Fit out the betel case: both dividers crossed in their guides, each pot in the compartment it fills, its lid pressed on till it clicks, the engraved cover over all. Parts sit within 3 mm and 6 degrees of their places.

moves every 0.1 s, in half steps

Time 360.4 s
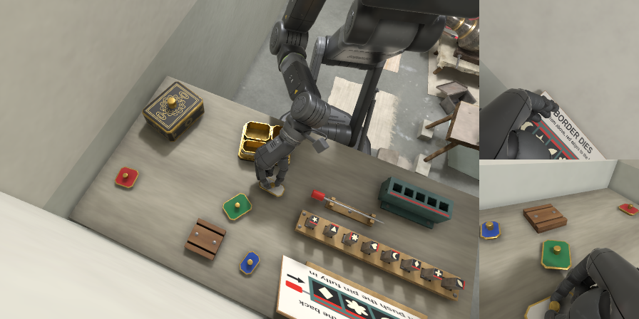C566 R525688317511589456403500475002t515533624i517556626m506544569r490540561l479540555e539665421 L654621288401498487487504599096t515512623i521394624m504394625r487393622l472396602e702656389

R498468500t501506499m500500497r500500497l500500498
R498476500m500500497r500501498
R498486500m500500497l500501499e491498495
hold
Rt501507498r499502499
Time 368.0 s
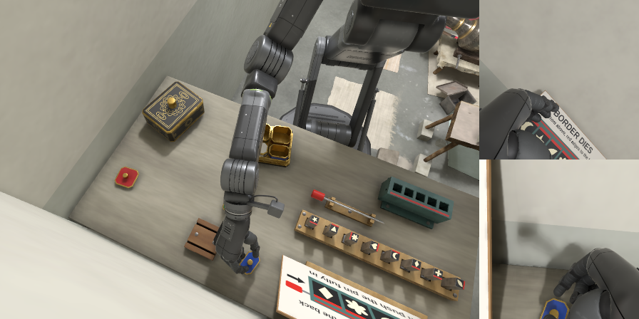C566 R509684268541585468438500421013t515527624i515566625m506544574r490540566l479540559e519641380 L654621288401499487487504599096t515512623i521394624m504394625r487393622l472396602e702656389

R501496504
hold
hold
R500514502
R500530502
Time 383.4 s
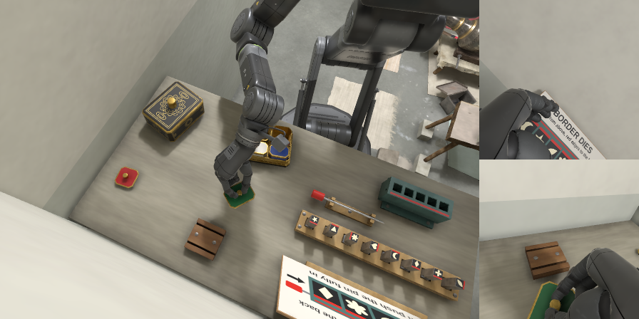C566 R503675309520589459409500458002t515535624i516558625m507545563r490543556l478542551e511652415 L654621288401499487487504599096t515512623i521394624m504394625r487393622l472396602e702656389

R523472566500532500500e519518534
R525482585500532500500
R529492595500532500500
R529498597500534500500
R529500597500534500500e536516560
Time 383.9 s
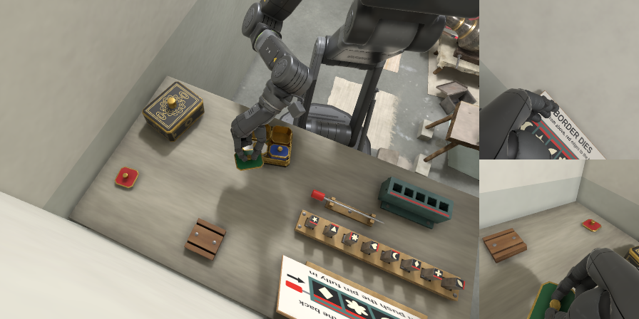C566 R509672330507589454401500484002t515535624i516558625m507545563r490543556l478542551e519658429 L654621288401499487487504599096t515512623i521394624m504394625r487393622l472396602e702656389

R529500595502530500500
R528502593502528500500
R528506587502530500500
R523512572502530500500e540508541
R517518550500528500500e534506528
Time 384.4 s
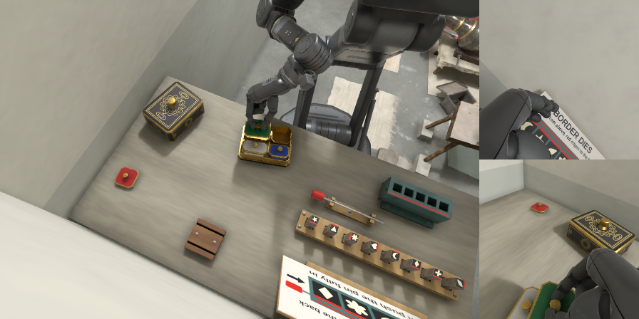C566 R516673355493589454401500515002t515535624i516558625m507545563r490543556l478542551e529661444 L654621288401498487487504599096t515512623i521394624m504394625r487393622l472396602e702656389

R510526527500516500500
R503530510502506500500
R500520502
hold
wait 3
R498498498
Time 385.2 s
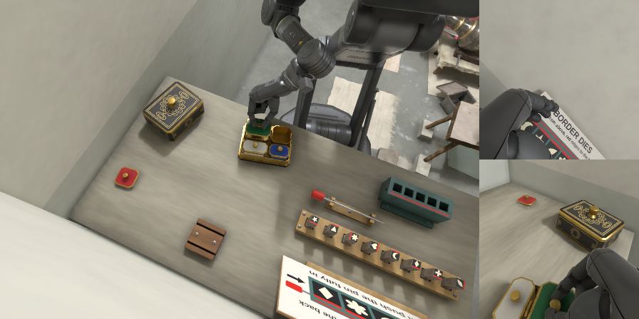C566 R517678357491589455402500520002t515535624i516558625m507545563r490543556l478542551e533661447 L654621288401498487487504599096t515512623i521394624m504394625r487393622l472396602e702656389

R496498497
hold
hold
hold
R500502498
R500508498
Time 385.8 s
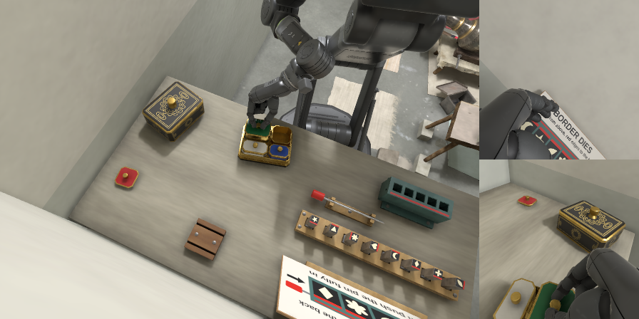C566 R516678357491589455402500520002t515535624i516558625m507545563r490543556l478542551e533661447 L654621288401498487487504599096t515512623i521394624m504394625r487393622l472396602e702656389

R500510498
R500510498
R500510498
R500510500
R498510500
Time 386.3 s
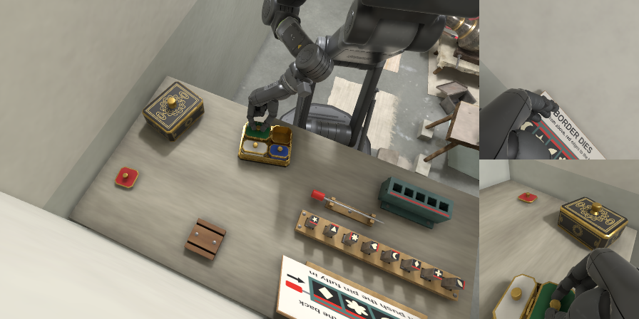C566 R516681357491589455402500520002t515535624i516558625m507545563r490543556l478542551e534661448 L654621288401498487487504599096t515512623i521394624m504394625r487393622l472396602e702656389

R498510498
R500512498
R500518498
R498522498
R498524498
